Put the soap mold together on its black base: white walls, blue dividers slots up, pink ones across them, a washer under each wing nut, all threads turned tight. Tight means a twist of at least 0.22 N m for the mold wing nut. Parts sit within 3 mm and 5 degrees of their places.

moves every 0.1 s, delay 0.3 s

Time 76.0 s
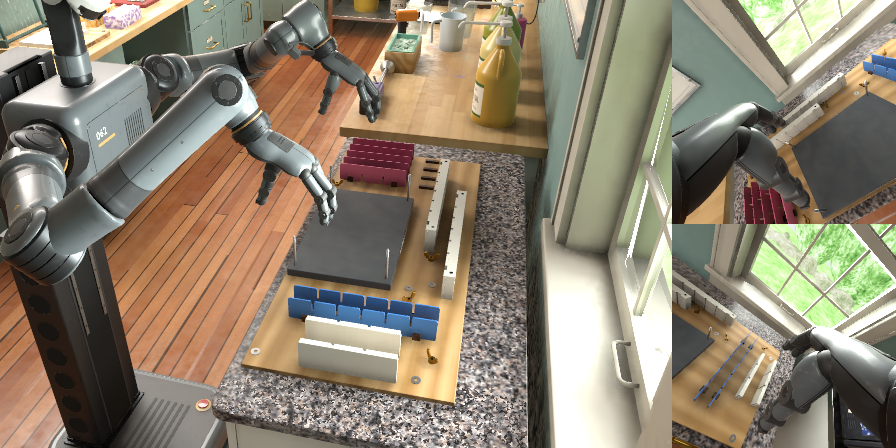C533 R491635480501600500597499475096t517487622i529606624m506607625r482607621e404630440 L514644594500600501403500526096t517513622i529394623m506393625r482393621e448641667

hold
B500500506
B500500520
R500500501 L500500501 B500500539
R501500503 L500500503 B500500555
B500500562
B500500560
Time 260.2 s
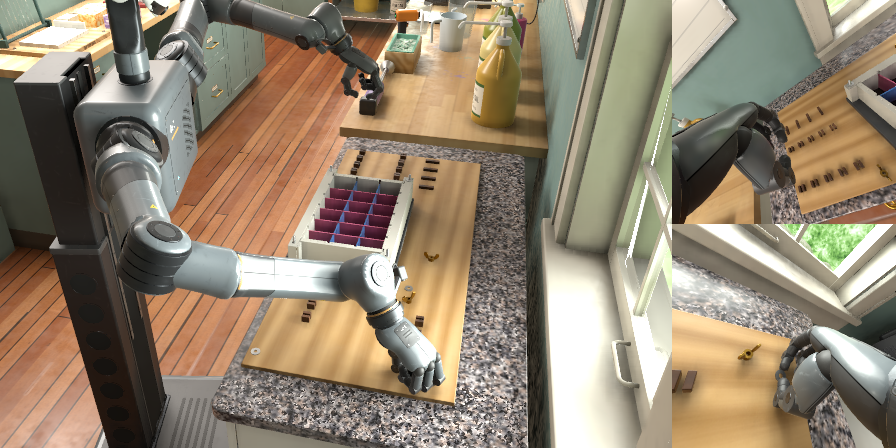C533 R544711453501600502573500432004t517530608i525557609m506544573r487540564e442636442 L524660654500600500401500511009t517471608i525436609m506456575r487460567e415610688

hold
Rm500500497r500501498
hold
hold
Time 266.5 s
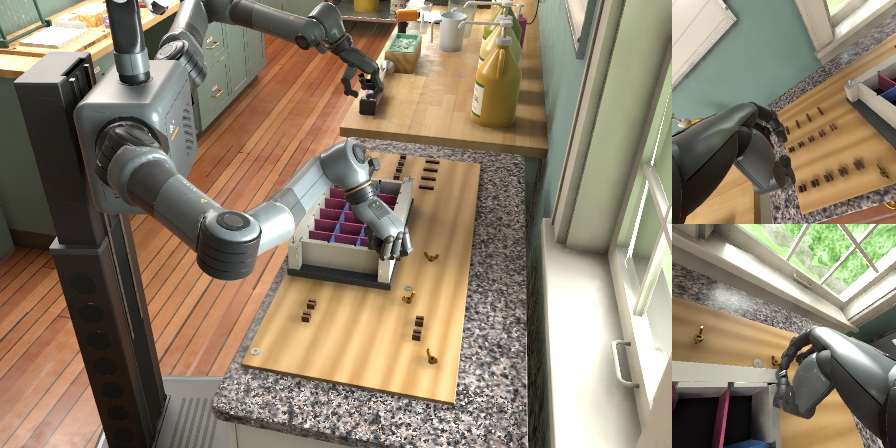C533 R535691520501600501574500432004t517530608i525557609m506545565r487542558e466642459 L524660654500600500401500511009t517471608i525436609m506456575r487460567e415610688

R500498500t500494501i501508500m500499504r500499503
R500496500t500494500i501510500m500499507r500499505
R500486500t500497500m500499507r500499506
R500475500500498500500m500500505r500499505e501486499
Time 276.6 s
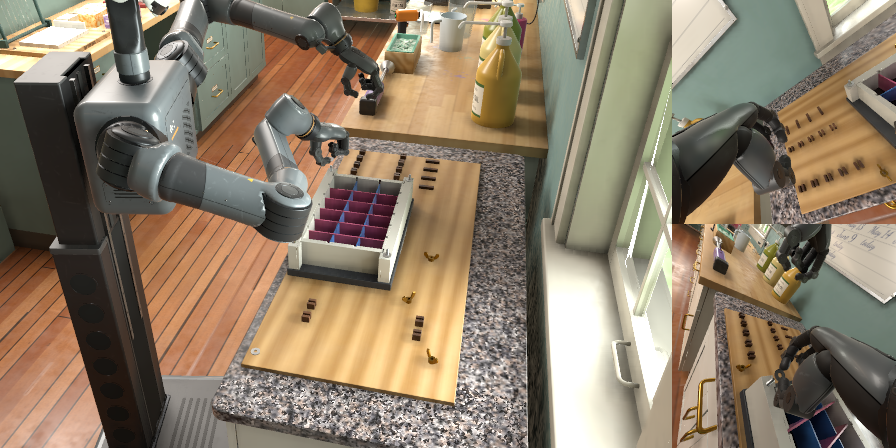C533 R506683611516598513578480559004t517531608i525557609m506545565r487542558e484652499 L524660654500600500401500511009t517471608i525436609m506456575r487460567e415610688

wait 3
R500502500
R500504500
R499504500t502504499
R499504500
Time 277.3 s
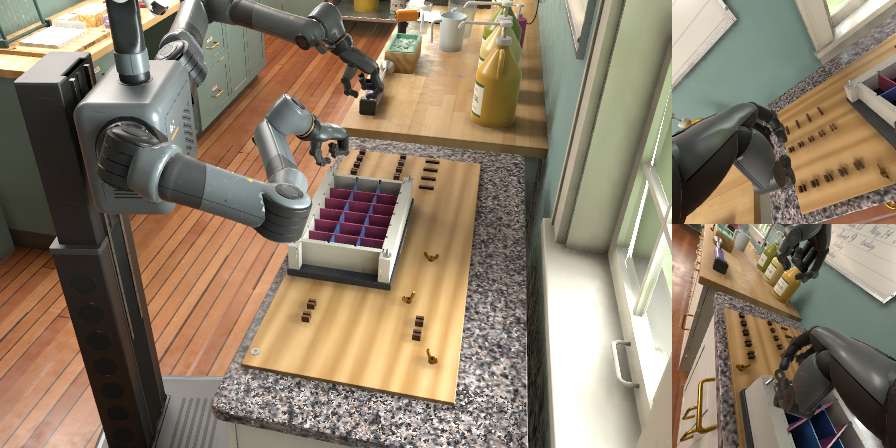C533 R506683610516598513578480559004t517531608i525557609m506545565r487542558e484652499 L524660654500600500401500511009t517471608i525436609m506456575r487460567e415610688

R499504500500499500500
R500505500
R500505500
R500504501
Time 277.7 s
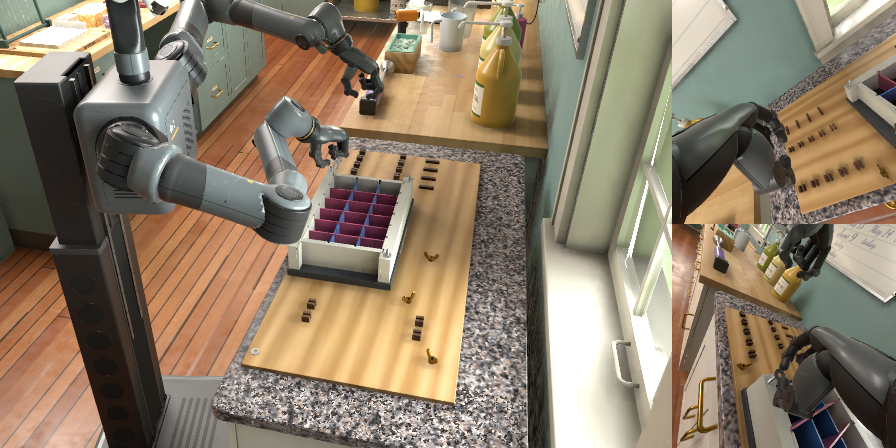C533 R506685611516598513578479559004t518530608i525557609m506545565r487542558e484653499 L524660654500600500401500511009t517471608i525436609m506456575r487460567e415610688

R500503501
R500503500
R500502500
R501502500
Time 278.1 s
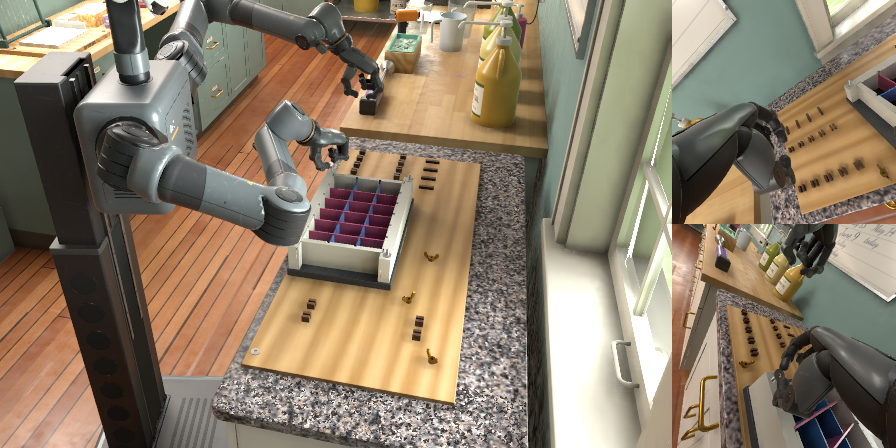C533 R506687611516598513578480560004t518530608i525557609m506545565r487542558e483654499 L524660654500600500401500511009t517471608i525436609m506456575r487460567e415610688

R501502501
R502502502499500500500
R501502501498500502500t500505498i499495498
R499503500497500504500
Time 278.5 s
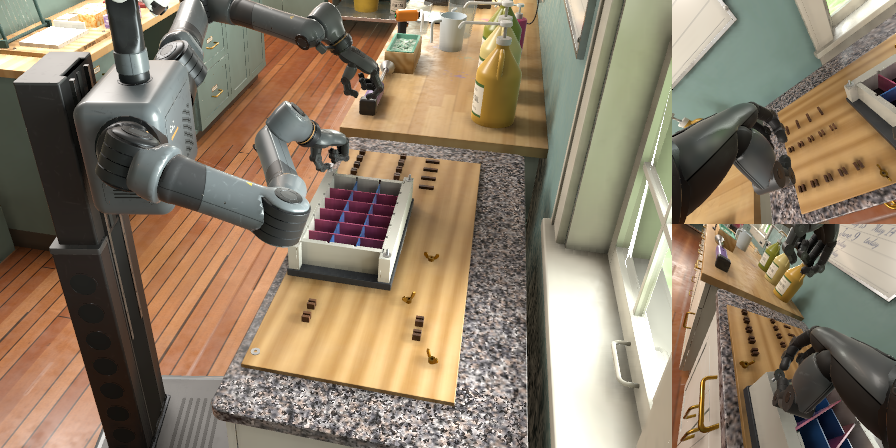C533 R506687611516598513578479560004t518530608i525557609m506545565r487542558e483654499 L524660654500600500401500511009t517471608i525436609m506456575r487460567e415610688

R500499500501500499500
hold
hold
hold
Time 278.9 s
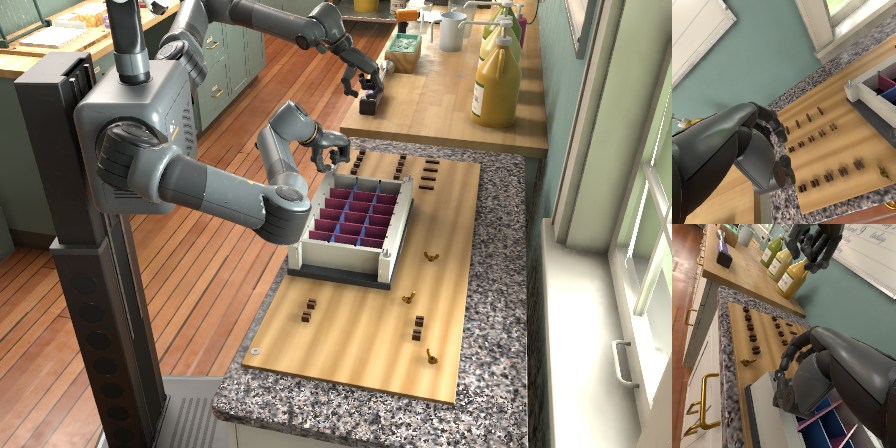C533 R506689611513599510578483560004t517530608i525556609m506545565r487542558e484654500 L524660654500600500401500511009t517471608i525436609m506456575r487460567e415610688

R500500500
hold
hold
hold
R500501500
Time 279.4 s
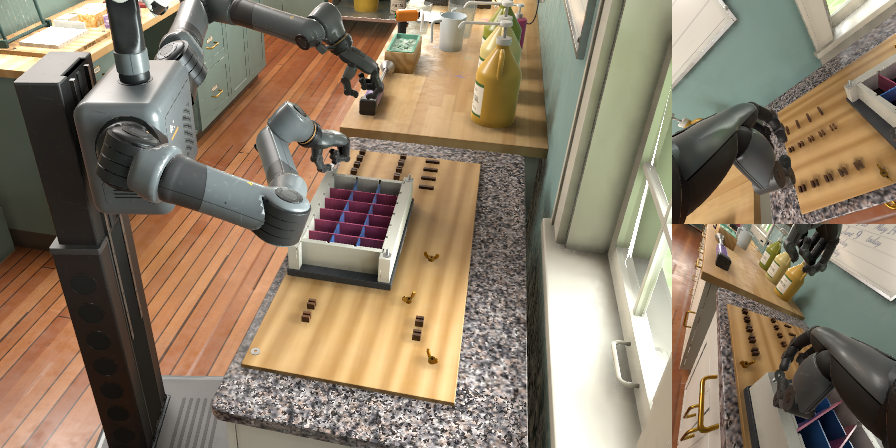C533 R507688611516598512578480560004t517530608i525556609m506545565r487542558e483654499 L524660654500600500401500511009t517471608i525436609m506456575r487460567e415610688

R500502500
hold
R500501500
R500501500
R500502500
hold
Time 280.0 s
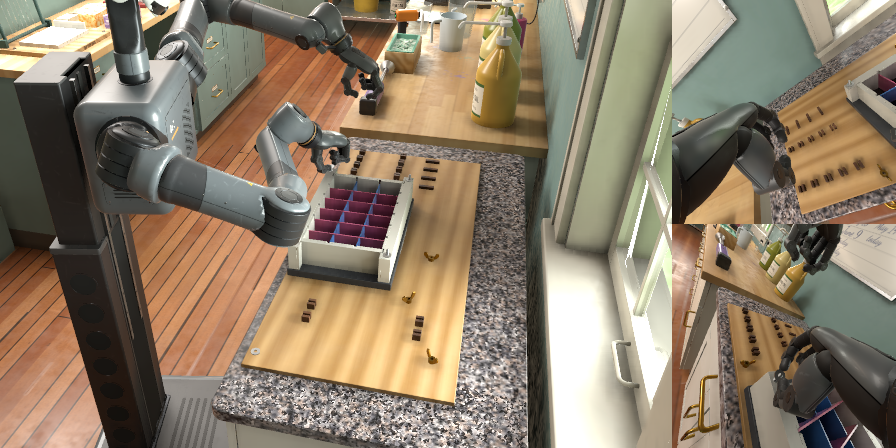C533 R507689611516598512578480560004t517530608i525556609m506545565r487542558e483655500 L524660654500600500401500511009t517471608i525436609m506456575r487460567e415610688

hold
hold
hold
Ri500497499
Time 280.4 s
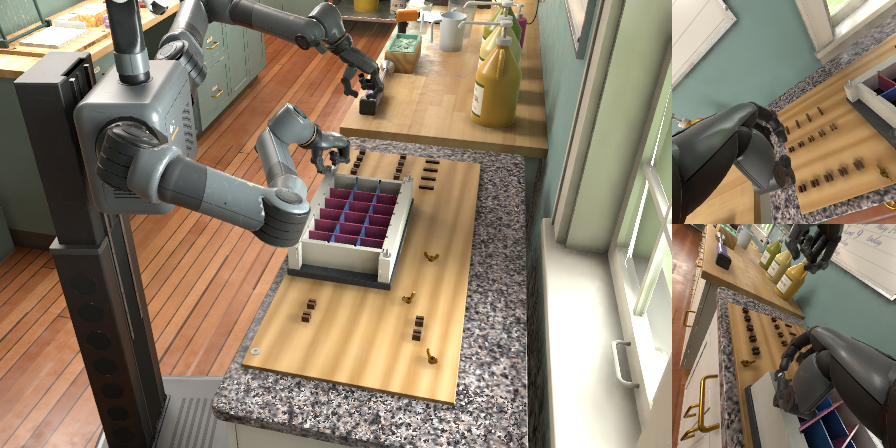C533 R507689611516598512578480560004t517530608i525556609m506545565r487542558e483655500 L524660654500600500401500511009t517471608i525436609m506456575r487460567e415610688

R500501500499500501500
R501502500497500504500
R501503500495500506500
R501503501495500507500
R501503501495500507500
R501503500494500507500
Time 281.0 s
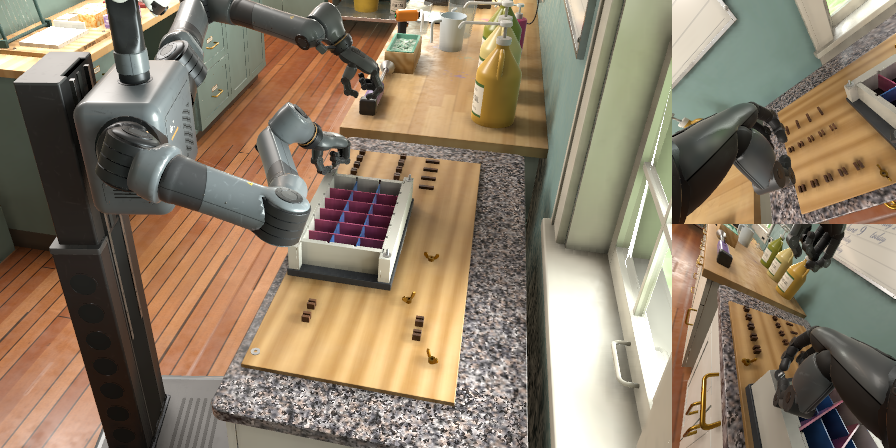C533 R507690611513599510578483560003t517530608i525556609m506545565r487542558e483655500 L524660654500600500401500511009t517471608i525436609m506456575r487460567e415610688

R501503500495500506500
hold
hold
R500501500
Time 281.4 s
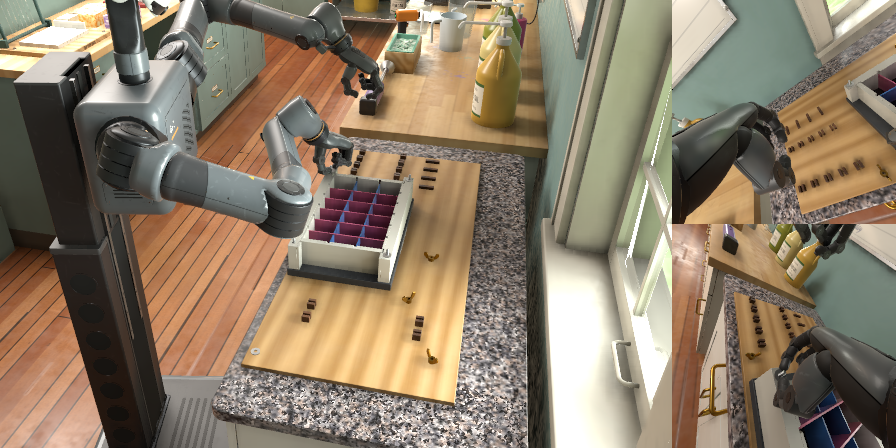C533 R507691611503600502579496561003t517530608i525557610m506545565r487542558e485652504 L524660654500600500401500511009t517471608i525436609m506456575r487460567e415610688

R500500500t501502499i500499499
Rt500499500i500501500
R500499500t500498500
Rt500497500i500502500
R500496500t500497500i501505500m500500501r500500501
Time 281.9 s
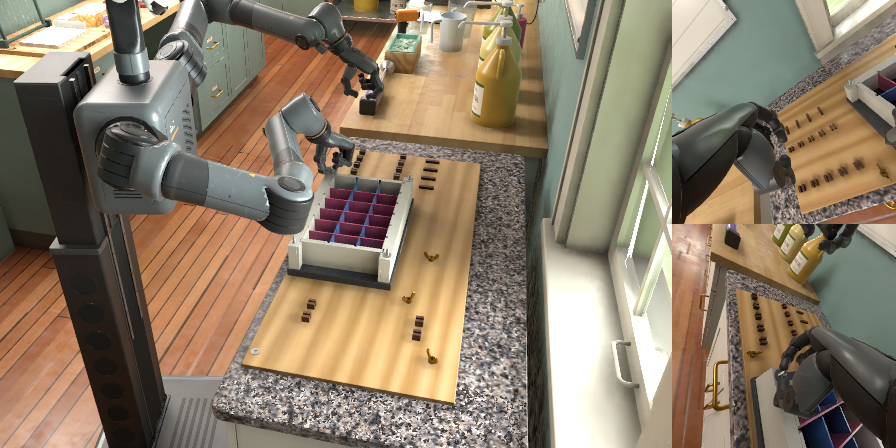C533 R507691611500600500579500561003t517531608i525557610m506545565r487542558e485652505 L524660654500600500401500511009t517471608i525436609m506456575r487460567e415610688

R500484500t500493501i501511500m500499505r500499504
R499472497500499500500t500495500m500499507r500499505
R495469483500493500500t500498500m500499507r500499505e502484481
R491474467500487500500m500500505r500499505
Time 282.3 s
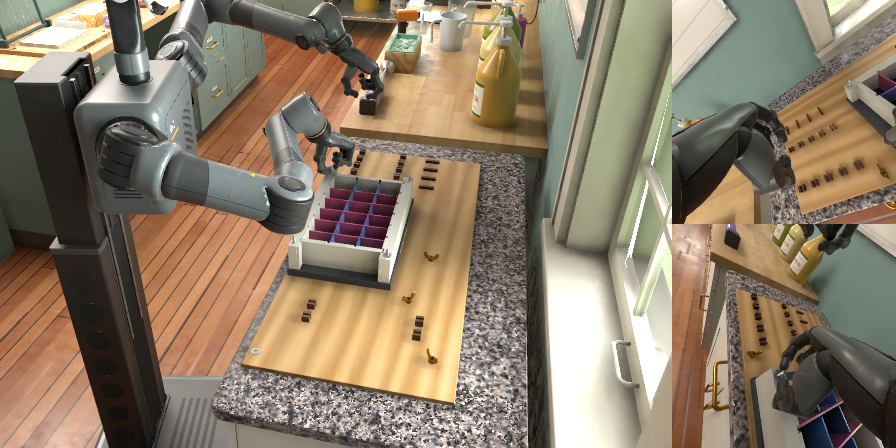C533 R507691611500600500579500561007t517528608i525559609m506545565r487542558e485651505 L524660654500600500401500511009t517471608i525436609m506456575r487460567e415610688

R489485454500482500500i500500499m500500503
R487495446500479501500
R486500444500478501500m500500501
R486500446500479501500
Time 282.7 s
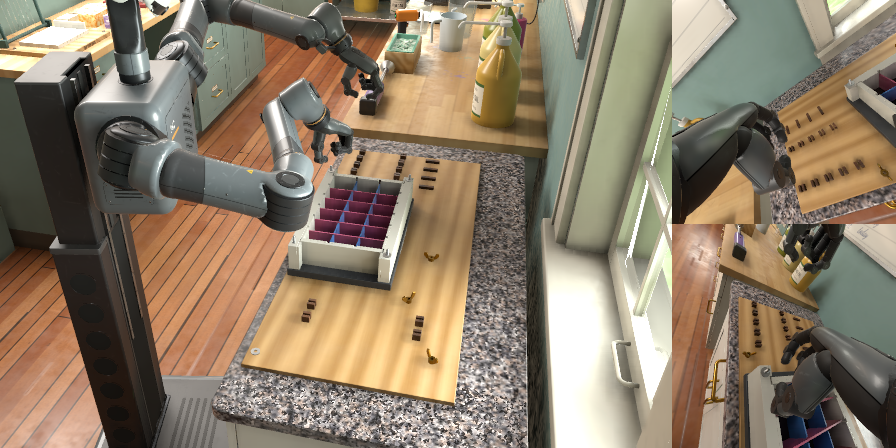C533 R505679605501600500573499568015t517524608i526568610m506543573r487541564e485646497 L524660655500600500401500511009t517471608i525436609m506456575r487460567e415610688

R486500446500479501500
R485500446500478500500
R485501446500478500500e458479454
R486501445499478501500
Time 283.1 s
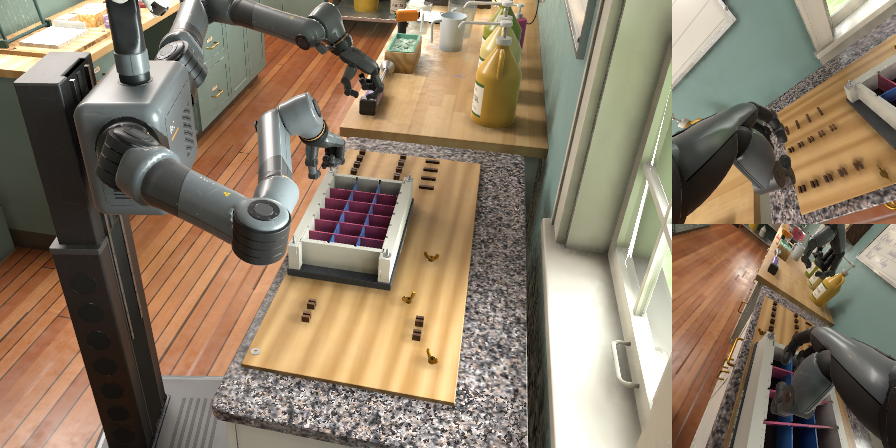C533 R500678582501600501549499587015t517524608i526568609m506543574r487540566e475645471 L525660654500600500401500511009t517471608i525436609m506456575r487460567e415610688

R487500444499478501500
R486500445500478501500
R486501446500478501500
R486501446500478501500
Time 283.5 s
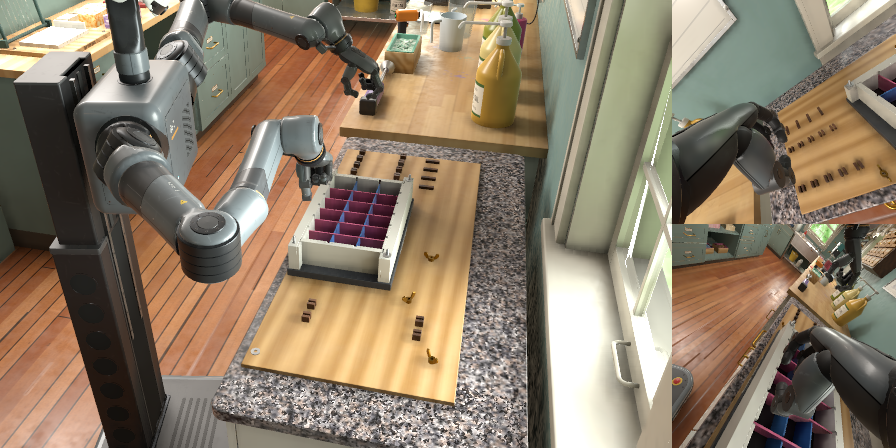C533 R494678559501600500519499598015t517524608i526568609m506544575r487540566e458637451 L524660654500600500401500511009t517471608i525436609m506456575r487460567e415609688

R486500446500479501500
R486500445499478501500
R486500446499478501500
R486500445500478501500
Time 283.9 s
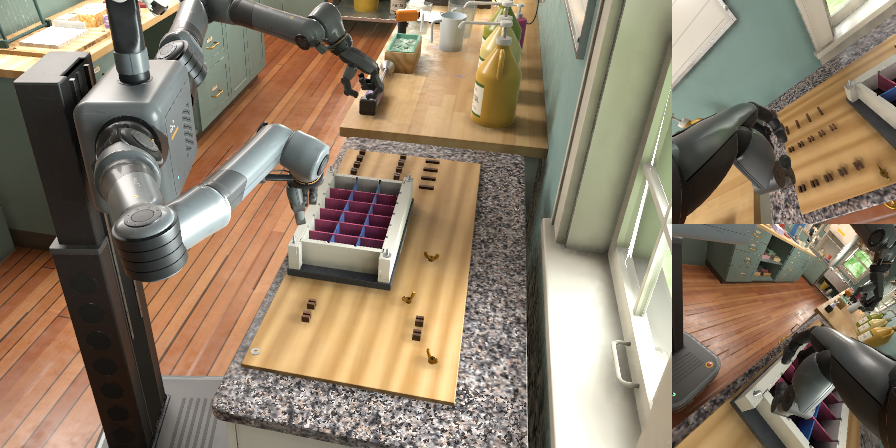C533 R488678536501600501487499599015t517524608i526568609m506544575r487540566e440628441 L524660654500600500401500511009t517471608i525436609m506456575r487460567e415609688

R486500445500478501500
R486500445499478501500
R486500445499478501500
R486501445500479501500
